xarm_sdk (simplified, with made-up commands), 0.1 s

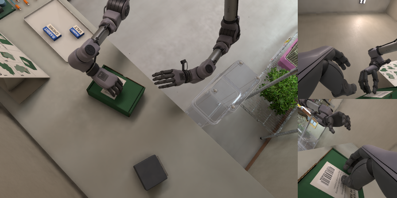R 607 9 950, 1 37 -93, 0 93 37, 16, tips 15 34 123, 22 64 125, 5 65 126, -12 65 122, -32 66 109. L 494 156 1018, 59 -76 -28, -34 8 -94, 48, tips 15 -15 124, 23 -79 125, 5 -79 125, -14 -79 122, -35 -79 110. Base. Camera 922 205 1961, -32 -3 -95, -47 88 13
right.set_servo_cartesian([606.5, 9.0, 950.4, 158.4, 0.3, 179.8])
right.set_gripper_position(139)
right.move_thumb(15.2, 33.9, 122.9)
right.move_index(22.0, 64.4, 125.3)
right.move_middle(5.0, 64.8, 125.7)
right.move_ring(-12.4, 65.2, 121.7)
right.move_little(-32.1, 66.1, 109.2)
left.set_servo_cartesian([494.0, 155.6, 1017.7, -106.5, -12.2, -138.5])
left.set_gripper_position(429)
left.move_thumb(14.7, -15.2, 123.9)
left.move_index(23.4, -78.6, 125.1)
left.move_middle(5.0, -78.7, 125.4)
left.move_ring(-13.6, -79.1, 121.9)
left.move_little(-34.8, -79.3, 109.5)
base.move(0.0, 0.0, 0.0)

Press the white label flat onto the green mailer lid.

right.set_servo_cartesian([604.4, 9.5, 952.4, 158.0, 0.0, 179.9])
right.set_gripper_position(211)
right.move_thumb(15.2, 25.4, 124.9)
right.move_index(21.9, 64.8, 126.0)
right.move_middle(5.0, 65.0, 126.0)
right.move_ring(-12.7, 65.1, 121.7)
right.move_little(-32.2, 65.9, 109.3)
left.set_servo_cartesian([492.9, 156.2, 1017.5, -106.5, -12.2, -138.5])
left.move_thumb(14.8, -15.3, 123.9)
left.move_index(23.5, -78.1, 125.1)
left.move_middle(5.0, -78.2, 125.4)
left.move_ring(-13.6, -78.7, 121.9)
left.move_little(-34.9, -79.2, 109.7)
